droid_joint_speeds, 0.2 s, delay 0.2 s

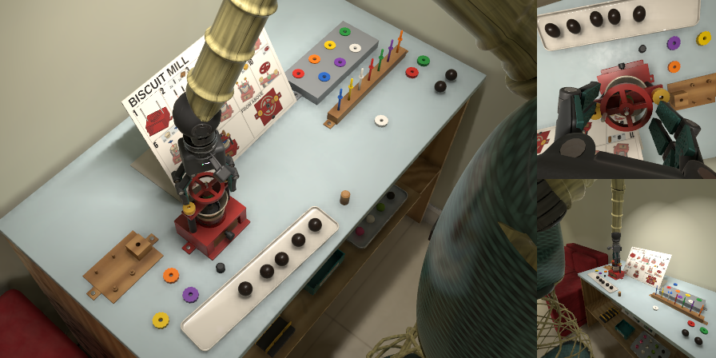R joints 128 -9 22 107 -33 -24 86, 676 32 965, 0 1 -100, 57 82 1, 88. Torso joints 792. Base. Camera 146 552 2062, 33 -46 -83, -81 -58 0

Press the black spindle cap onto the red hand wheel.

[0.15, 0.07, 0.08, 0.06, 0.03, -0.12, -0.04, 0.21, -0.001, 0.000, 0.000, 0.00]
